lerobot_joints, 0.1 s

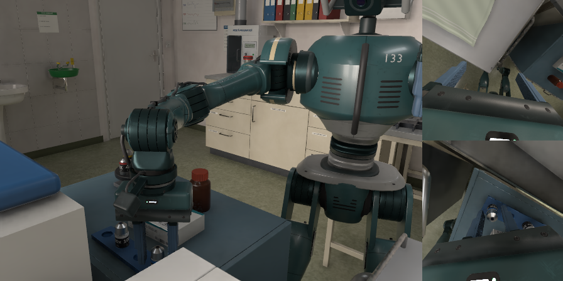R joints 77 28 -67 51 70 -95 0, 617 -272 39, 1 0 -100, 35 -94 0, 37. L joints 126 27 -105 80 -59 98 -129, 484 133 284, 0 0 -100, 0 -100 0, 110. Torso joints 428. Base. Camera 1029 -10 381, -88 -36 -30, -38 92 0
{"right_j1.pos": 77.0, "right_j2.pos": 27.8, "right_j3.pos": -66.6, "right_j4.pos": 51.2, "right_j5.pos": 70.1, "right_j6.pos": -95.3, "right_j7.pos": -0.5, "right_grip.pos": 34, "left_j1.pos": 125.9, "left_j2.pos": 27.0, "left_j3.pos": -105.2, "left_j4.pos": 80.1, "left_j5.pos": -59.2, "left_j6.pos": 97.7, "left_j7.pos": -129.0, "left_grip.pos": 100, "t1.pos": 428.1, "forward.pos": 0.0, "left.pos": 0.0, "turn_left.pos": 0.0}

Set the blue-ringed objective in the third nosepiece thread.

{"right_j1.pos": 76.1, "right_j2.pos": 27.7, "right_j3.pos": -66.6, "right_j4.pos": 51.0, "right_j5.pos": 69.8, "right_j6.pos": -94.3, "right_j7.pos": -0.6, "right_grip.pos": 34, "left_j1.pos": 125.9, "left_j2.pos": 27.0, "left_j3.pos": -105.2, "left_j4.pos": 80.1, "left_j5.pos": -59.2, "left_j6.pos": 97.7, "left_j7.pos": -129.0, "left_grip.pos": 100, "t1.pos": 428.1, "forward.pos": -0.1, "left.pos": 0.0, "turn_left.pos": 0.0}
